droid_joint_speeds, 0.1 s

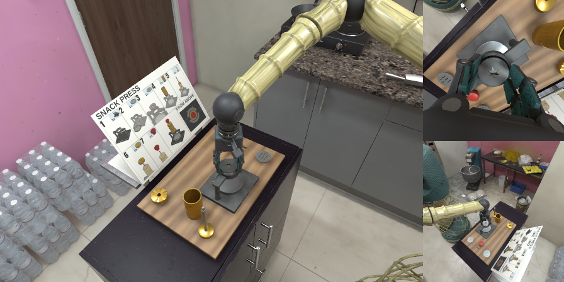R joints 110 47 58 105 98 69 -50, 736 -238 160, 1 0 -100, 97 23 1, 55. Torso joints 755. Camera 612 356 901, 20 -66 -72, -97 -23 -5

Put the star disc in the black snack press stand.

[-0.01, -0.01, 0.00, -0.01, 0.01, -0.01, 0.00, 0.39, 0.000]
